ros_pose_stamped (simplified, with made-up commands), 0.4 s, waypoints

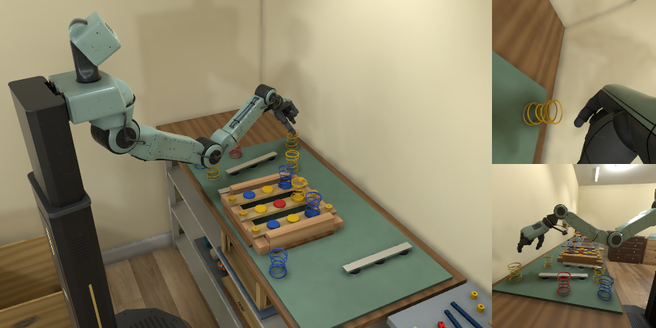R 900 135 162, 45 -36 -82, 64 77 1, 50, tips 20 9 149, 19 104 150, 8 52 89, -13 48 79. Camera -312 -1288 1112, 48 71 -52, 83 -56 -1
pose: {position: {x: 0.9001, y: 0.1354, z: 0.1615}, orientation: {x: 0.324, y: 0.897, z: -0.097, w: 0.285}}
gripper: {position: 0.0500}
thumb: {thumb_x: 0.0196, thumb_y: 0.0089, thumb_z: 0.1488}
index: {index_x: 0.0193, index_y: 0.1036, index_z: 0.1497}
middle: {middle_x: 0.0083, middle_y: 0.0523, middle_z: 0.0893}
ring: {ring_x: -0.0133, ring_y: 0.0484, ring_z: 0.0794}

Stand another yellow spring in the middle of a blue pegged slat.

pose: {position: {x: 0.9501, y: 0.1905, z: 0.1251}, orientation: {x: 0.319, y: 0.899, z: -0.097, w: 0.285}}
gripper: {position: 0.0503}
thumb: {thumb_x: 0.0197, thumb_y: 0.0088, thumb_z: 0.1488}
index: {index_x: 0.0191, index_y: 0.1031, index_z: 0.1497}
middle: {middle_x: 0.0083, middle_y: 0.0523, middle_z: 0.0894}
ring: {ring_x: -0.0133, ring_y: 0.0483, ring_z: 0.0790}
